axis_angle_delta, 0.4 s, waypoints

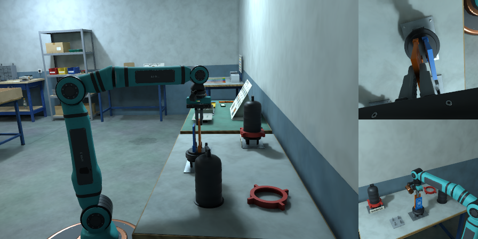R 567 53 220, 0 0 -100, -98 19 0, 7. Camera 412 -1290 569, 4 97 -24, 100 -6 -4

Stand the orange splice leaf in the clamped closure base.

position: 0.0 0.0 -2.6; rotation: -0.30 -0.95 0.04 0.1; gripper: 0.0
